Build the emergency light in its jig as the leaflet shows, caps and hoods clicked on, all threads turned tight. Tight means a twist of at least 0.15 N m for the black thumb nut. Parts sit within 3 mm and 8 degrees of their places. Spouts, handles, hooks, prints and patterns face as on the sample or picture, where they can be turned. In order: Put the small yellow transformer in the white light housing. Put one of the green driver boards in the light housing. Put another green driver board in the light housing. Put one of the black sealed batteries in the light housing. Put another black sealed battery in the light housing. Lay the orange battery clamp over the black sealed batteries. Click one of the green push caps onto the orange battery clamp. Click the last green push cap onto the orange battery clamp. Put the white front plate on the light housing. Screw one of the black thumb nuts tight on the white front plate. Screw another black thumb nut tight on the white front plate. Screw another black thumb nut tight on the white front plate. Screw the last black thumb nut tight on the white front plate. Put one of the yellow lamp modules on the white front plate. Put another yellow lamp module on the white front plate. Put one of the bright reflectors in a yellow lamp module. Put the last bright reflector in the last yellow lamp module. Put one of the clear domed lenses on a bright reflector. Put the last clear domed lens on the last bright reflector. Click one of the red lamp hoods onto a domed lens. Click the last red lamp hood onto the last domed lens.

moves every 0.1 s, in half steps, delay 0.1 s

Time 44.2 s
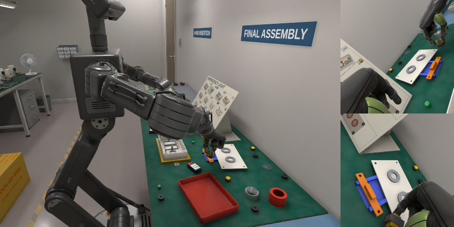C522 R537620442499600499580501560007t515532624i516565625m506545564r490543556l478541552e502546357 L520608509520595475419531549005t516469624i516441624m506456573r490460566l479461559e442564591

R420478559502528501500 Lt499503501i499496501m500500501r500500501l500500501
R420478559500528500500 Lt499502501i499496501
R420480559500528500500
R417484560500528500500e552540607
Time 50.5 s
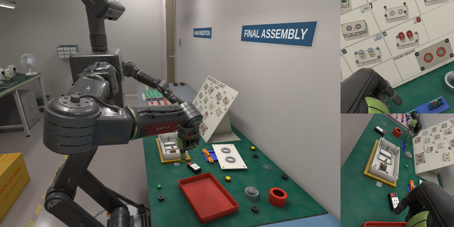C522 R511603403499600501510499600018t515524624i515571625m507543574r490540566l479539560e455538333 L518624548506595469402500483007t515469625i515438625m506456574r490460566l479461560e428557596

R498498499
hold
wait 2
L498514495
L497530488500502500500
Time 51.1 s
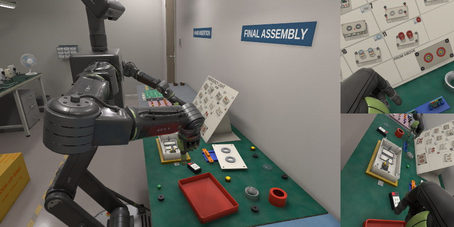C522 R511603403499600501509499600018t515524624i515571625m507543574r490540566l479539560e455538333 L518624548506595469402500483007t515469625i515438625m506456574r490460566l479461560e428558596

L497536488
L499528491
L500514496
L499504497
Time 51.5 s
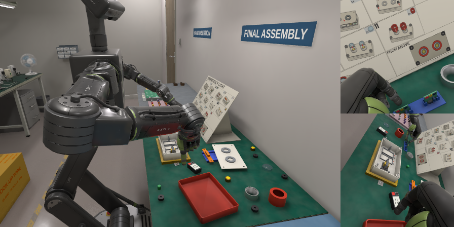C522 R511603403499600501509499600018t515524624i515571625m507543574r490540566l479539560e455538333 L518631545505595469401500484007t515469625i515438625m506456574r490460566l479461560e429562594

hold
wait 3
L499498502
L498498504
hold
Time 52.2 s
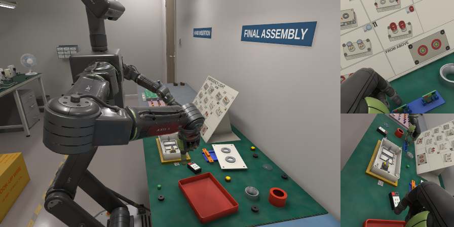C522 R511603403499600501509499600018t515524624i515571625m507543574r490540566l479539560e455538333 L518631545505595469401500483007t515469625i515438625m506456574r490460566l479461560e429562594

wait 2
Rt500488500i500511500 L498500499t500494500i500504500
Rt500478500i500521500
L500500500t500494500i500505500
L500500500t500494500i501505500
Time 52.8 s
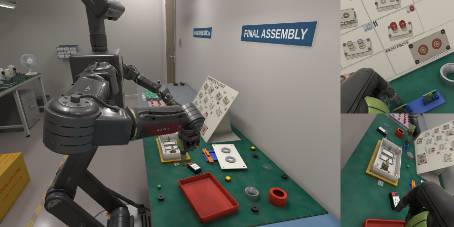C522 R511603403499600501509499600040t515509625i515586626m506543574r490540566l479539560e455538333 L517631545505595469401500483000t515464625i516441625m506456574r490460566l479461560e429562594

Lt500495500i501505500
Lt500495500i501505500
Lt500498499i500504500
Lt501494498i501504498m500500499r500500499l500500499
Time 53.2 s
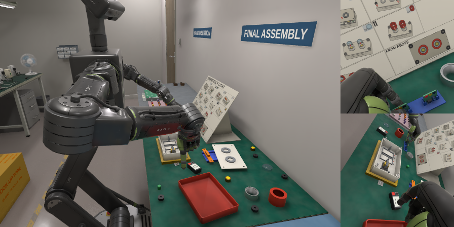C522 R511603403499600501509499600051t515502624i515592625m506543574r490540566l479539560e455538333 L518632545505595469401500483000t515460625i516445626m506456574r490460566l479461560e429562594

Lt501490496i501508496m500500497r500500497l501500497
L498496499t501492497i501505497
L498478499t500494498i500504498m500500497r500500497
L499454497m500500497r500500497l500500497
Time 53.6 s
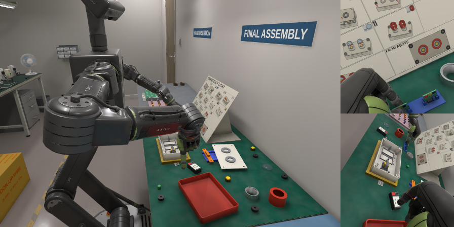C522 R511603403499600501509499600051t515502624i515592625m506543574r490540566l479539560e455538333 L517631545505595469401500483000t515458624i516446625m506456572r490460564l479461557e429561595

L498434484t501495499m500500497
L498426464m500500497r500499498l500499498
L494440434
L489460408i501506498m500500498r500499499l500499499e543528486
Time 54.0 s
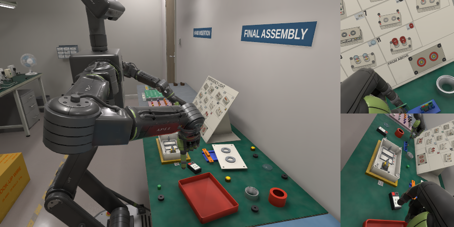C522 R511603403499600501509499600051t515502624i515592625m506543574r490540566l479539560e455538333 L517617540506595470401500483000t515458624i516445625m506456568r490459561l479460555e430559595

L489480395i501505499r500499498
L489492393t501494498i501506498
L489496393t501495498i501505498m500500499l500500499
L489496393i501506498
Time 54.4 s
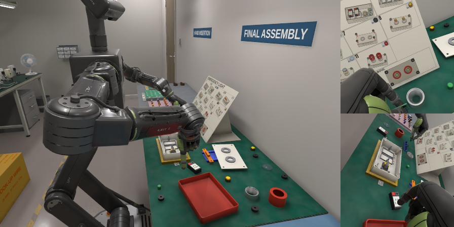C522 R511603403499600501509499600051t515502624i515592625m506543574r490540566l479539560e455538333 L515614517505595469401500483000t515458624i516446625m506456567r490458559l478460554e443572588

L488496390i501505498
L488496392502500501500e575562421
L488496392m500500501e574554414
L489496393e569548406
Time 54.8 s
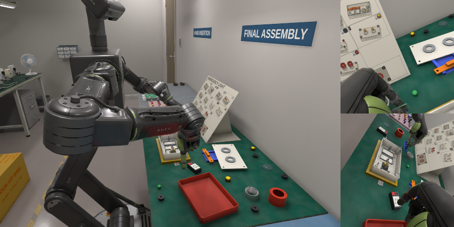C522 R511603403499600501509499600051t515502624i515592625m506543574r490540566l479539560e455538333 L513614494505595470401500483000t515459624i517446625m506456566r490458559l478460553e459586571

L489496395e560544402
L487498394e551538396
L486504400e541530400
L489512410e528524410
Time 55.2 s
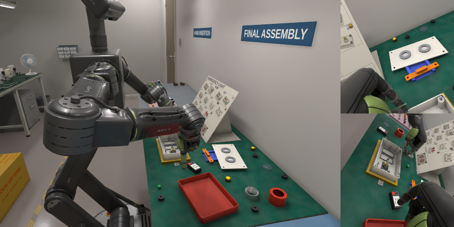C522 R511603403499600501509499600051t515502624i515592625m506543574r490540566l479539560e455538333 L511614470505595470401500483000t515458624i517446625m506456567r490458559l478460553e470594549

L493524436e511518439
L494530463
L496522485
hold
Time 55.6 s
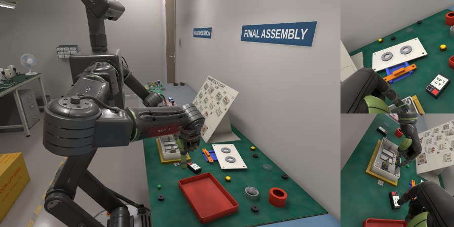C522 R511603403499600501509499600051t515502624i515592625m506543574r490540566l479539560e455538333 L510619458504595470401499483000t515458624i517446625m506456567r490458559l478460553e471597541

hold
hold
hold
hold
R497498503
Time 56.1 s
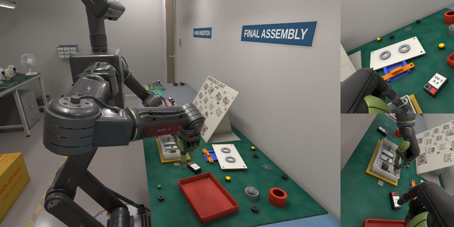C522 R511603403499600501509499600051t515502624i515592625m506543574r490540566l479539560e455538333 L510619458505595470401499483000t515458624i517446625m506456567r490458559l478460553e471597541

hold
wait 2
L497502503498498504500
L496508505499496508500
L497514507500494511500
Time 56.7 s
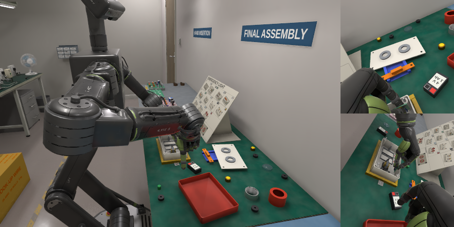C522 R511603403499600501509499600051t515502624i515592625m506543574r490540566l479539560e455538333 L510620458503595469402497482000t515458624i517446625m506456567r490458559l478460553e471597541

L497520507499494513500
L498528506
L498534504
L497534501500500500500
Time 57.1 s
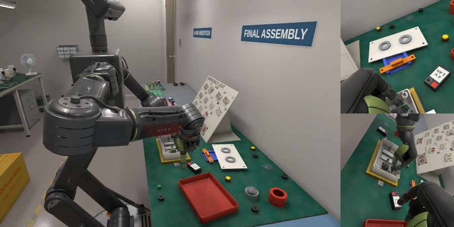C522 R511603403499600501509499600051t515502624i515592625m506543574r490540566l479539560e455538333 L510626459498595469403491479000t515458624i517446625m506456567r490458559l478460553e468599541

L497528501
L497520501
L498516504
Le503498503
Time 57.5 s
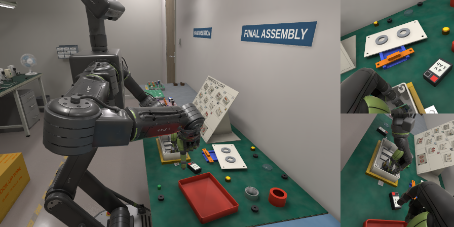C522 R511603403499600501509499600051t515502624i515592625m506543574r490540566l479539560e455538333 L509632459497595469403491479000t515458624i517446625m506456567r490458559l478460553e466600541

hold
Lt501494498i501506498
Lt501493498i501507498m500500499
R500496504 Lt501494498i501506498
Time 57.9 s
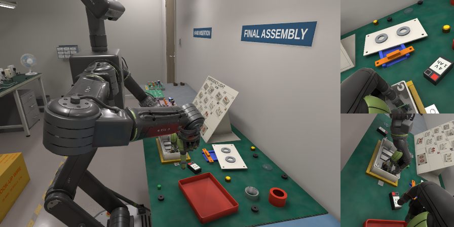C522 R511603403499600501509499600051t515502624i515592625m506543574r490540566l479539560e455538333 L510632459498595469403491479000t515458624i517446625m506456567r490458559l478460553e467600542

R505490518502498501500 Lt500498499i500502499
R514484534506496502500 Lt500501500i500499500m500500501
R528490556509494504500 L499496502t500503500i500496500
R539500576514494504500 Lt500505500i499495500
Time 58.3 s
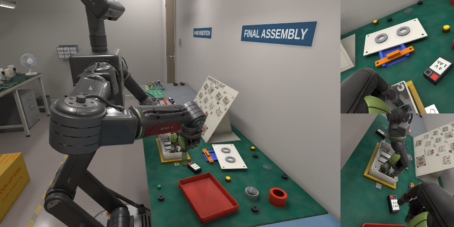C522 R513601408498600503507497600051t515502624i515592625m506543574r490540566l479539560e463538334 L509632459498595469403491479000t515460624i517445625m506456567r490458559l478460553e467600542

R544510589515494505500e600494530 Lt500510500i498492500m500500502r500501503l500501502
R545514593517492505500e604494541 L498494499t500508500i499495500m500499503r500501505l501502503
R547514594517492505500 L497478501m500499504l501502503
R547514594516494503500 L498458504m500500502r500500504l501501502
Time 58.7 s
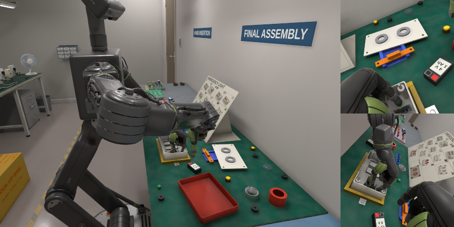C522 R523604427493599515502486599051t515502624i515592625m506543574r490540566l479539560e485537343 L510631459497595469403491479007t515468624i516438625m506455569r490459562l479461556e467599542

R544514591516494503500 L500438515m500500502l500500502
R541516583516494503500 L503428534m500500502
R530518567513494501500 L506444566499502497500r500500501e504474556
R521518548510496502500 L510470594500502496500l500500501e484470589
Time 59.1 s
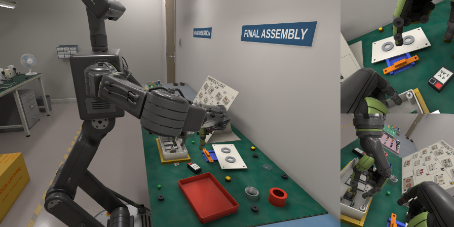C522 R532608446488596525498475597051t515502624i515592625m506543574r490540566l479539560e500543355 L510618464498595469403491479008t515469624i516437625m507455572r490459565l479462558e470596547

R510510526 L511490607m500501501e463468602
R501502509 L512496608499502497500l500499501e452462601
L513500610500502496500m500501501e442456599
L512502608e439452591
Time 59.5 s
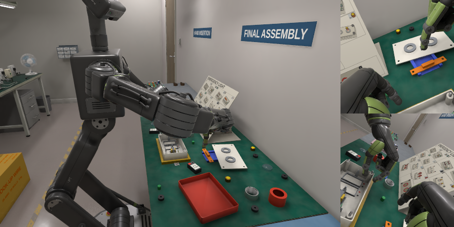C522 R534610451487595528497471596051t515502624i515592625m506543574r490540566l479539560e502545358 L513616487500595469402494481008t515469624i516437625m507456573r490459566l478461559e459588569

L514502608502500496500
L514502608500502496500
L513502610500502496500
L512502610
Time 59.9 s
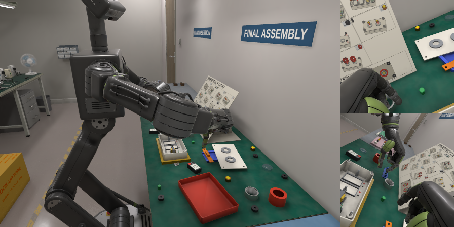C522 R534610451487595528497471596051t515502624i515592625m506543574r490540566l479539560e502545358 L517617510503595469402497482007t515469624i516437625m507456574r490459566l478461559e445575585

L511508601502500496500
L512516592500500496500
L508528567
L502534540501500498500
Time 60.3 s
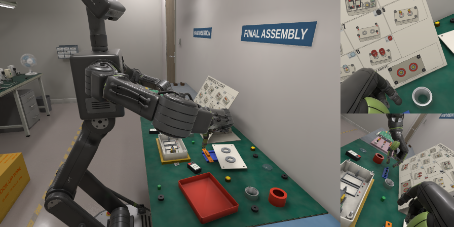C522 R534610451487595528497471596051t515502624i515592625m506543574r490540566l479539560e502545358 L520620532505595469402499482007t515469624i516437625m507456574r490459566l478461559e434566592

L500522515
L498506504
hold
hold
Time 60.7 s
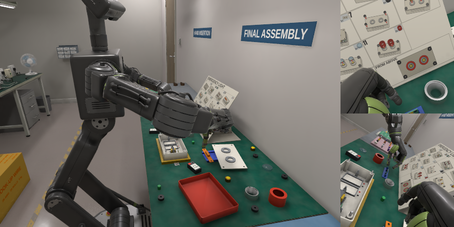C522 R534610451487595528497472596051t515502624i515592625m506543574r490540566l479539560e502545358 L520624535505595470402500482007t515469624i516437625m507456574r490459566l478461559e433566592

hold
hold
L499498497
hold
L499498497
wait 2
